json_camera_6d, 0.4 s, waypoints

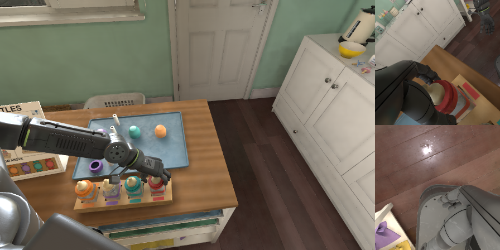R 274 682 684, -46 -14 88, 22 94 27, 81, tips 13 -10 103, 18 89 104, 3 90 105, -11 90 102, -24 88 86. L -111 195 641, -2 67 74, -100 -3 0, 56, tips 13 -5 104, 20 -74 105, 6 -74 105, -9 -34 55, -18 -33 50. Base. Head 22 48. Camera 1470, 0 -67 -74
{"right": {"position": [0.274, 0.682, 0.684], "rotation": [0.862, -0.314, 0.398, 0.218, 0.939, 0.267], "gripper": 0.081, "thumb": [0.013, -0.010, 0.103], "index": [0.018, 0.089, 0.104], "middle": [0.003, 0.090, 0.105], "ring": [-0.011, 0.090, 0.102], "little": [-0.024, 0.088, 0.086]}, "left": {"position": [-0.111, 0.195, 0.641], "rotation": [-0.028, 0.741, -0.671, -0.999, -0.033, 0.005], "gripper": 0.056, "thumb": [0.013, -0.005, 0.104], "index": [0.020, -0.074, 0.105], "middle": [0.006, -0.074, 0.105], "ring": [-0.009, -0.034, 0.055], "little": [-0.018, -0.033, 0.050]}, "base": [0.000, 0.000, 0.000], "head": [0.386, 0.838]}

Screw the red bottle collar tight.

{"right": {"position": [0.274, 0.682, 0.684], "rotation": [0.862, -0.314, 0.398, 0.218, 0.938, 0.268], "gripper": 0.081, "thumb": [0.013, -0.010, 0.103], "index": [0.018, 0.089, 0.104], "middle": [0.003, 0.090, 0.105], "ring": [-0.011, 0.090, 0.102], "little": [-0.024, 0.088, 0.086]}, "left": {"position": [-0.110, 0.195, 0.639], "rotation": [0.590, 0.599, -0.542, -0.808, 0.437, -0.397], "gripper": 0.056, "thumb": [0.013, -0.004, 0.104], "index": [0.020, -0.073, 0.105], "middle": [0.006, -0.073, 0.105], "ring": [-0.009, -0.034, 0.055], "little": [-0.018, -0.033, 0.050]}, "base": [0.000, 0.000, 0.000], "head": [0.388, 0.838]}
